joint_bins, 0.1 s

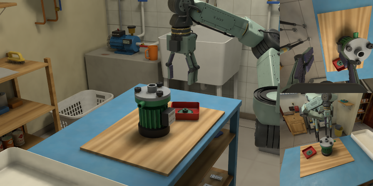R joints 83 112 -52 109 -54 115 146, 550 -131 282, 1 0 -100, 97 -25 1, 78. Torso joints 582. Base. Camera 170 943 676, 42 -83 -37, -90 -43 -6

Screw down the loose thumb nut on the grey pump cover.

129 128 128 129 128 128 128 172 128 128 128 128
